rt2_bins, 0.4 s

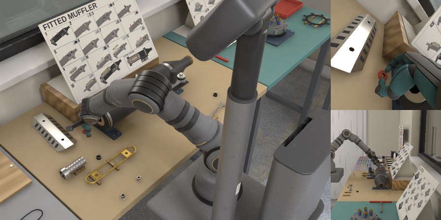R 561 92 845, 0 0 -100, 91 -42 0, 10, tips 15 23 90, 15 54 92, 5 37 53. Base. Camera -328 648 1828, 51 -55 -66, -74 -68 0

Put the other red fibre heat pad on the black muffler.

0 127 125 139 128 128 130 255 128 128 128 128 128 128 128 128 128 128 128 128
